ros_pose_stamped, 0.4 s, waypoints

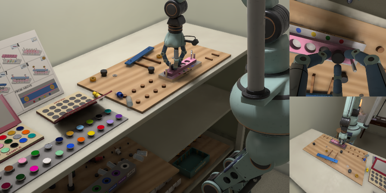R 358 30 67, 0 0 -100, 26 97 0, 32, tips 0 -24 147, 21 13 147, -21 12 146. Base. Camera -527 1275 779, 56 -66 -50, -77 -64 -1
pose: {position: {x: 0.3580, y: 0.0301, z: 0.0672}, orientation: {x: 0.131, y: 0.991, z: 0.000, w: 0.002}}
gripper: {position: 0.0318}
thumb: {thumb_x: 0.0000, thumb_y: -0.0240, thumb_z: 0.1469}
index: {index_x: 0.0206, index_y: 0.0125, index_z: 0.1467}
middle: {middle_x: -0.0206, middle_y: 0.0115, middle_z: 0.1465}
base: {forward: 0.0000, left: 0.0000, turn_left: 0.000}

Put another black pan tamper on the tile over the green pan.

pose: {position: {x: 0.3596, y: 0.0309, z: 0.1055}, orientation: {x: 0.131, y: 0.991, z: 0.000, w: 0.002}}
gripper: {position: 0.0400}
thumb: {thumb_x: 0.0000, thumb_y: -0.0279, thumb_z: 0.1469}
index: {index_x: 0.0246, index_y: 0.0136, index_z: 0.1467}
middle: {middle_x: -0.0246, middle_y: 0.0135, middle_z: 0.1465}
